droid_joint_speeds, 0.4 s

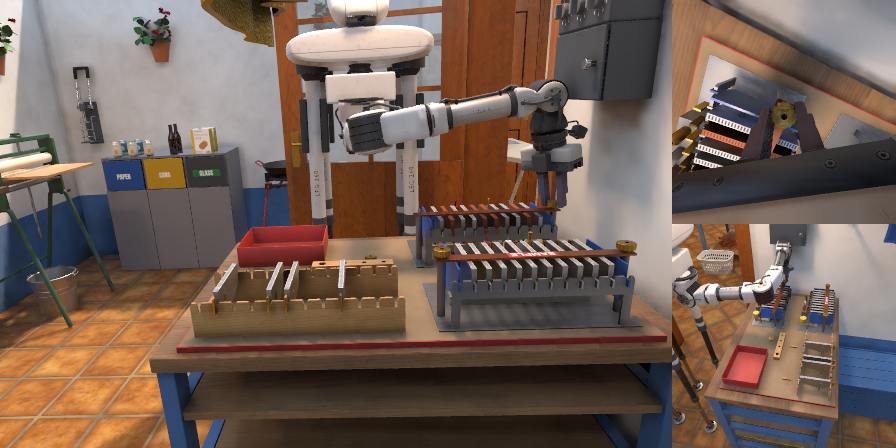R joints 3 96 -81 95 97 -89 -36, 614 410 138, -2 16 -99, 78 61 9, 25. Torso joints 682. Base. Camera 1577 -3 391, -96 -6 -29, -5 100 -5

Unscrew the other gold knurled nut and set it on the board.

[-0.01, -0.06, 0.05, -0.01, -0.05, -0.05, -2.23, 1.00, 0.000, 0.000, 0.000, 0.000]
